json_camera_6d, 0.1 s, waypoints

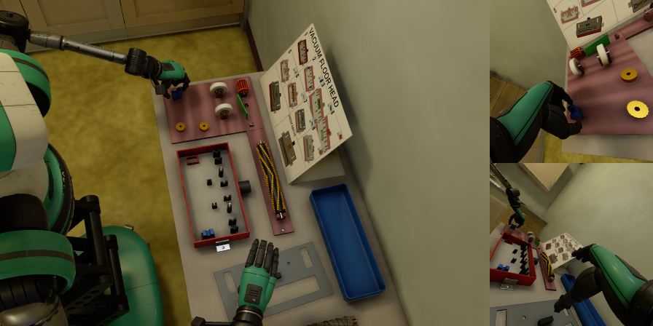R 21 247 1256, 11 -19 98, 20 -96 -21, 96, tips 15 -12 123, 21 106 124, 4 106 125, -13 107 122, -28 104 102. L -217 -225 1660, -4 48 88, -83 47 -29, 25, tips 15 -19 124, 15 -75 125, 6 -44 74, -10 -40 66, -21 -39 60. Base. Camera 2171, 5 -47 -88
{"right": {"position": [0.021, 0.247, 1.256], "rotation": [-0.974, -0.216, 0.069, 0.198, -0.958, -0.205], "gripper": 0.096, "thumb": [0.015, -0.012, 0.123], "index": [0.021, 0.106, 0.124], "middle": [0.004, 0.106, 0.125], "ring": [-0.013, 0.107, 0.122], "little": [-0.028, 0.104, 0.102]}, "left": {"position": [-0.217, -0.225, 1.660], "rotation": [0.549, 0.746, -0.377, -0.835, 0.465, -0.294], "gripper": 0.025, "thumb": [0.015, -0.019, 0.124], "index": [0.015, -0.075, 0.125], "middle": [0.006, -0.044, 0.074], "ring": [-0.010, -0.040, 0.066], "little": [-0.021, -0.039, 0.060]}, "base": [0.000, 0.000, 0.000]}

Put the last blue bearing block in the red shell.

{"right": {"position": [0.021, 0.247, 1.255], "rotation": [-0.973, -0.220, 0.073, 0.201, -0.958, -0.202], "gripper": 0.096, "thumb": [0.015, -0.012, 0.123], "index": [0.021, 0.106, 0.124], "middle": [0.004, 0.106, 0.125], "ring": [-0.013, 0.107, 0.122], "little": [-0.028, 0.104, 0.102]}, "left": {"position": [-0.217, -0.225, 1.663], "rotation": [0.546, 0.750, -0.373, -0.837, 0.464, -0.291], "gripper": 0.026, "thumb": [0.015, -0.019, 0.124], "index": [0.015, -0.075, 0.125], "middle": [0.006, -0.044, 0.074], "ring": [-0.010, -0.040, 0.065], "little": [-0.022, -0.039, 0.059]}, "base": [0.000, 0.000, 0.000]}
